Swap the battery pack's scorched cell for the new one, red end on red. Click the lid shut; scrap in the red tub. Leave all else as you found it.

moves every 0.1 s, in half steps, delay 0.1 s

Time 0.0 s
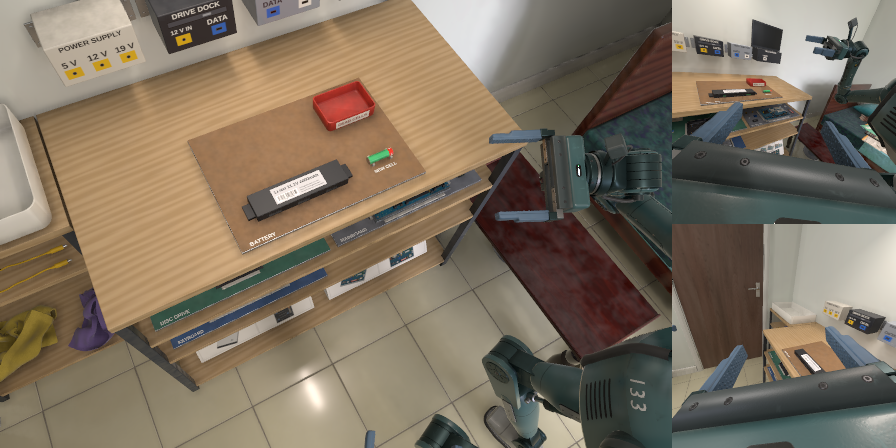C563 R573657353400507498496468595110e662713384 L541686263516507598599503484110e570746203

hold
B502502499
B508506495
B517511489
B526516483
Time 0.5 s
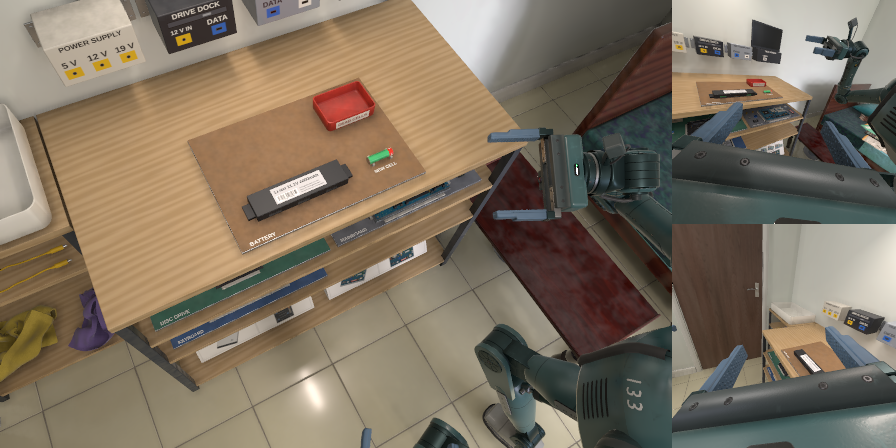C563 R570657355400506499497467595110e660713385 L537686265518507598598503482110e565746205

B534521478
B541526474
B546530471
B550532469
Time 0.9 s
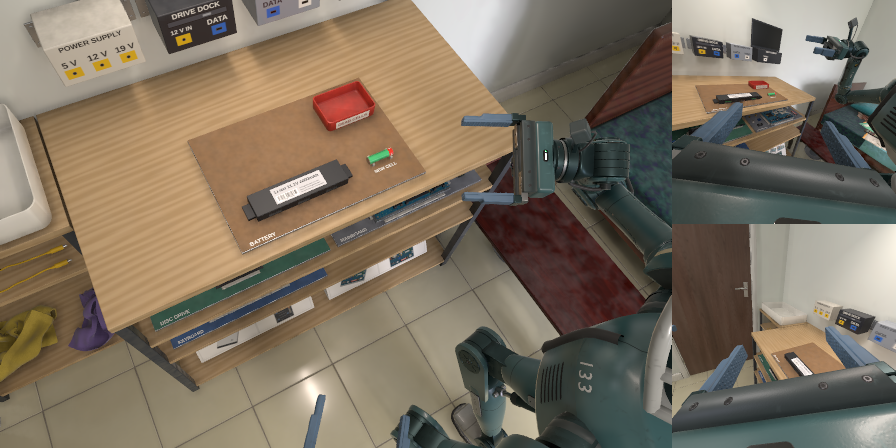C563 R557657364400507507504468594110e649713387 L518686278525507597597503475110e541746215

B553533466
B555534465
B556535465
B554534466
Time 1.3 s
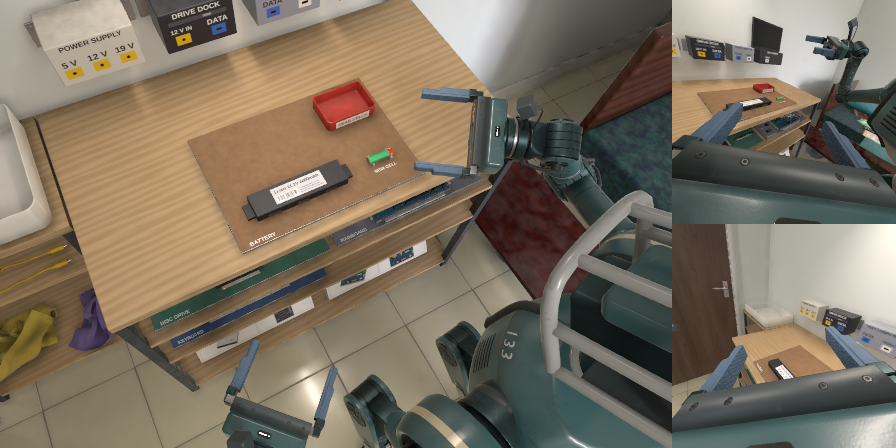C563 R541657379402507517514468594110e635713392 L493686297535507593594503465110e510746232

B550532468
B547529470
B541526474
B535522478
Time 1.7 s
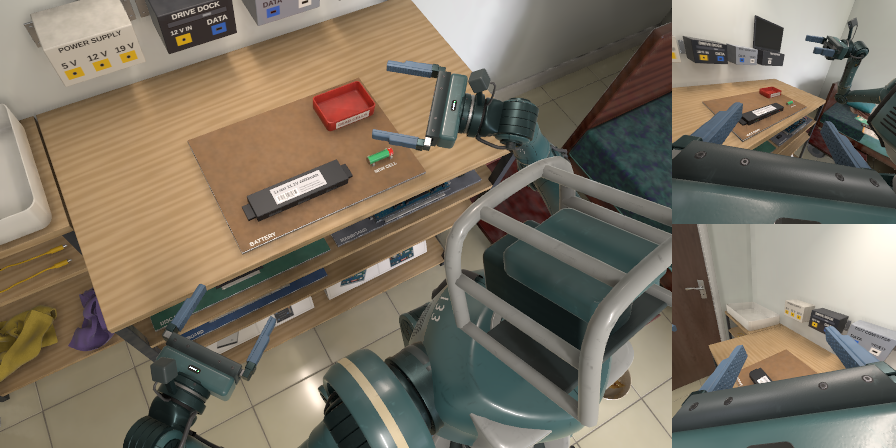C563 R528657393404507526522468592110e623713398 L473686316543507590590503457110e484746250

B527518482
B519512487
B511507493
hold
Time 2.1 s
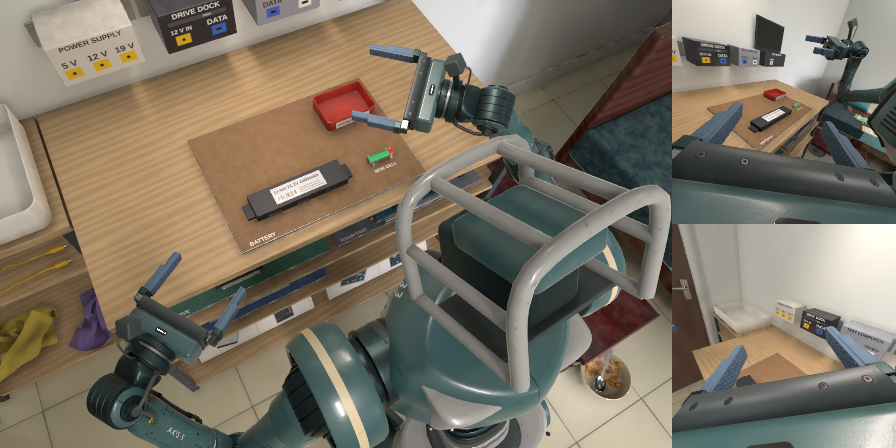C563 R523657400405507530526468591110e617713401 L464686325547507588588503453110e473746258

hold
hold
hold
hold
R502510501503498495460 L506504509499502502500
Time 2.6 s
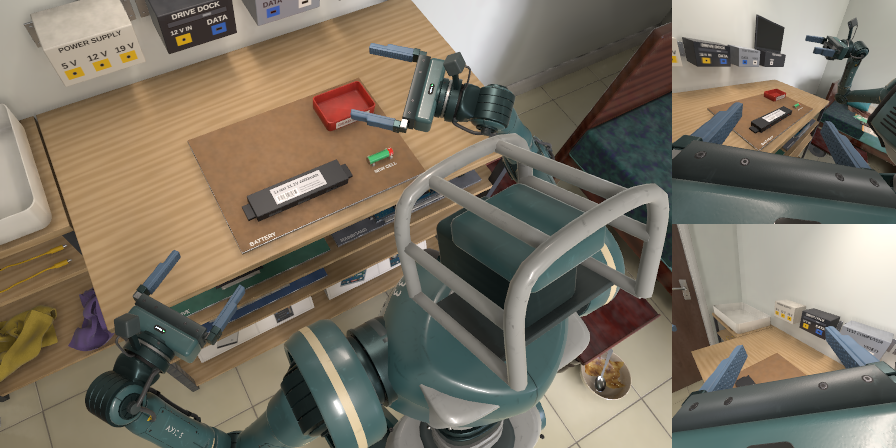C563 R523657400405507529526468591110e617713401 L464686325547507588588503453110e473746258

R502526504508498486460 L514510523495504504462
R505550508515496476460 L526518542490508508500
R505570510521494466460 L539524559488512512500
R509586515525492455460 L549532577484516514500
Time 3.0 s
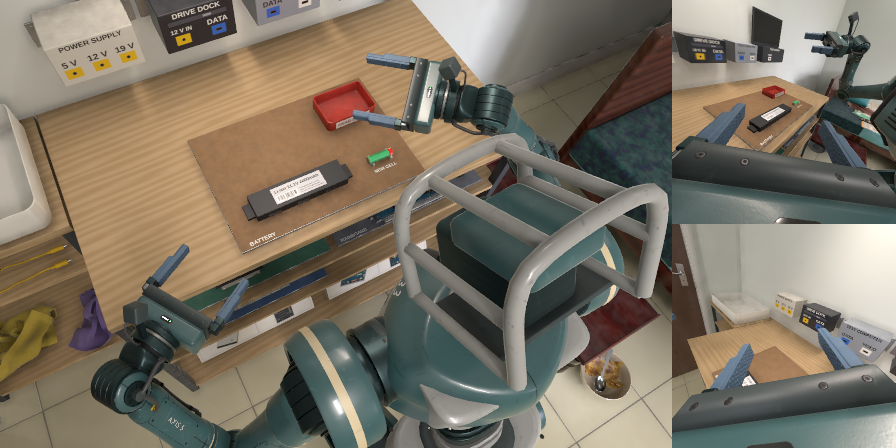C563 R523664401405516528519457588081e623712400 L469689331550513586586505449094e470745259

R511596516530490448460 L556538588481518516500
R513600517530490448460 L560542593480520518500e447474540
R513600517531490449460 L560542593481520519500e447472557
R513596517531490449460 L558540594482520517500e450468570
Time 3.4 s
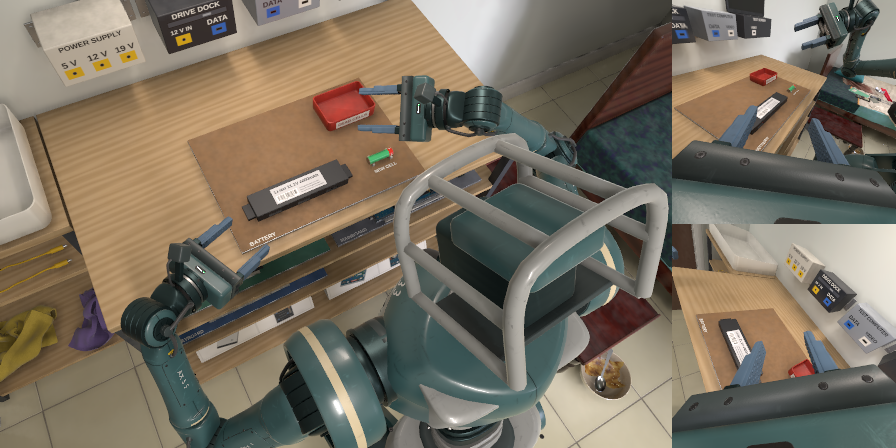C563 R526685404415544529494437577045e630708400 L481697350559530575577507436072e460740268

R515596518530490448460 L558542594481518516500e455468585
R516596519530490448500 L556540593481518516500e470470599
R516594517530490450500 L555538590481518516500e485474608
R507586511526492457500 L555538590481518516500e500474612
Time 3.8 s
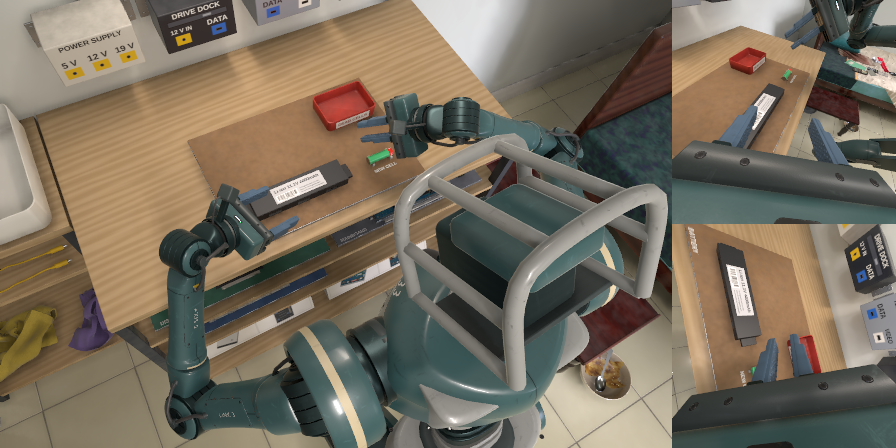C563 R529705408434566536462429560009e629706401 L493705369564547560566506425072e453734288

R497578505519494465500 L557540591481518519500e511472617
R483560497514496478500 L557540591481518519500e522470614
R477546491507498488500 L556538588482518517500e531468606
R478530489 L555540578484516514500
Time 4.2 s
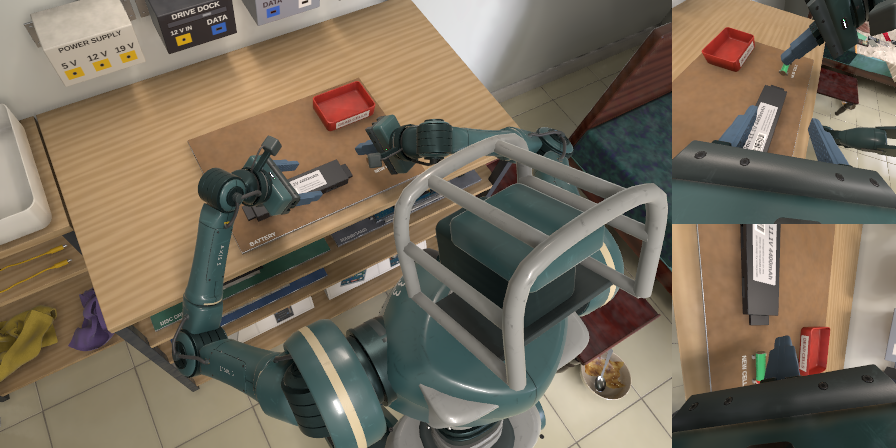C563 R527721409448574543444432548000e623709402 L506714388564563543554503416072e457727312

R485516491 L552540565489512510500
R491508495500500500500 L544536548494506506500
L535530531496502502500
L525522517
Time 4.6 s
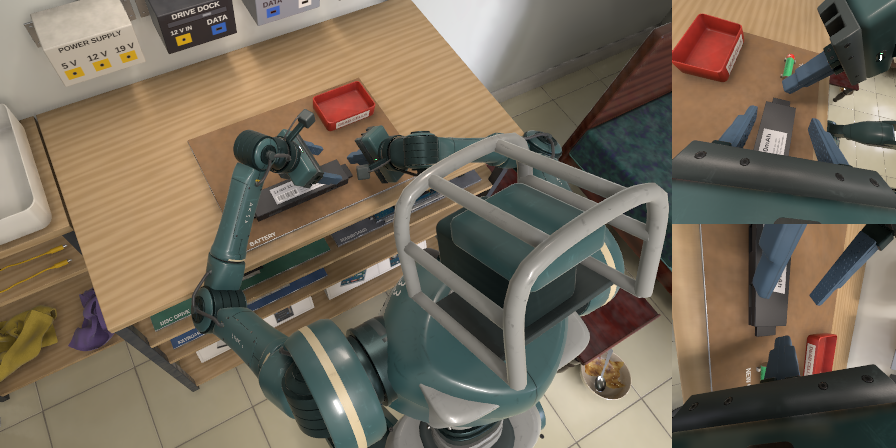C563 R524724407449574543443433548000e620710402 L516722401563570533547500412072e463725322

L515514509500500500500
L507506504
hold
hold
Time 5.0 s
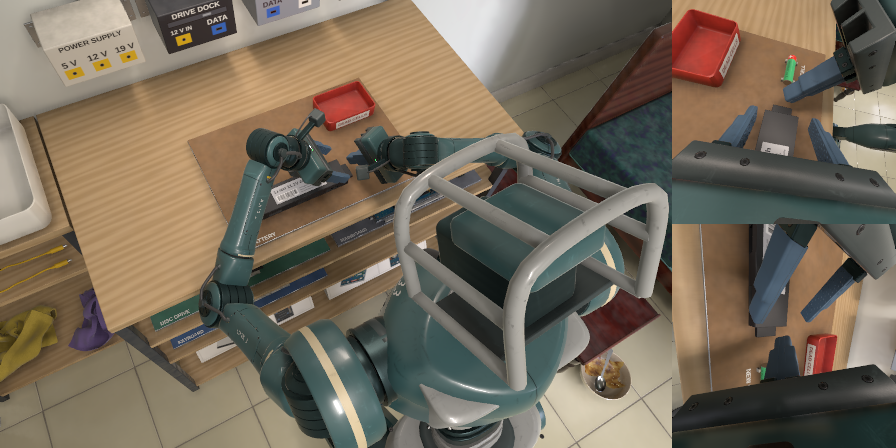C563 R524724407449574543443433548000e620710402 L519724402563570533547500412072e465725323

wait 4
R497510505 L501510503499502502500
R493524507 L501522503
R494536506 L501530503500502500500
R496540502 L501532503500502500500
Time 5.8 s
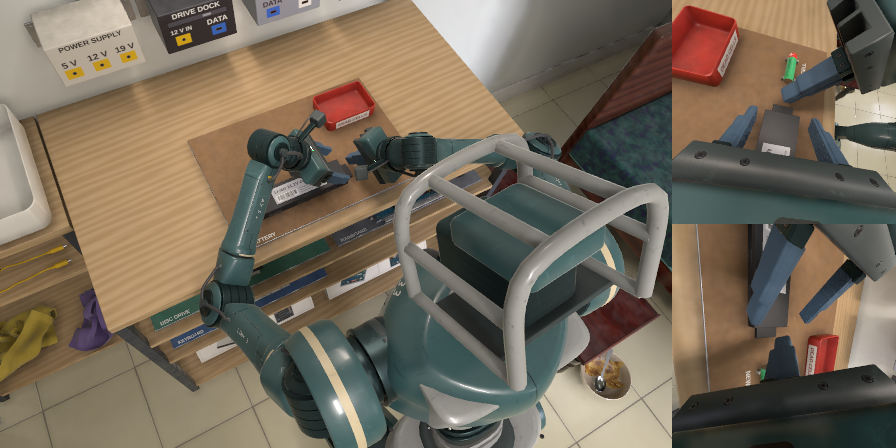C563 R523728409449574543443433548000e621712401 L519727403563571532546500411072e465726323

R499538502 L502524501
R500534500 L500514500500500500473
R501528498 L498506499
R501530498
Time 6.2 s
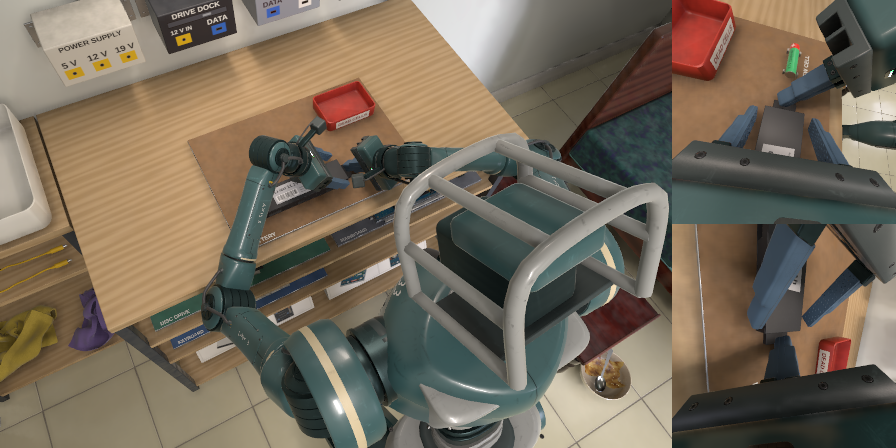C563 R523733409448573544444432547000e622714399 L519731403563571532545500411064e466728321

R501532498
hold
hold
hold
